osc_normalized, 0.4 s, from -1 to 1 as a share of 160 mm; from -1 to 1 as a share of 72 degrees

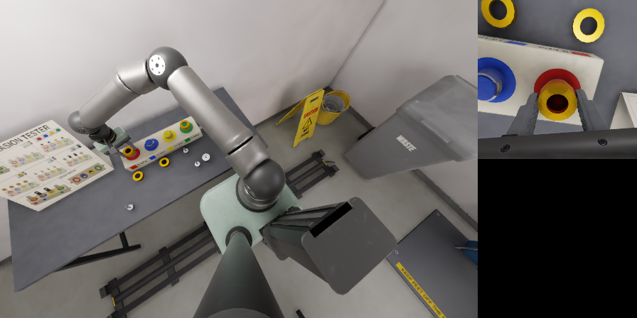R 507 387 90, 0 0 -100, -24 97 0, 46. Base. Camera -20 120 754, 31 -20 -93, -53 -85 0

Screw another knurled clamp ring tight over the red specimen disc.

[0.000, 0.002, -0.001, 0.000, 0.000, -0.649, 0.36, 0.000, 0.000, 0.000]
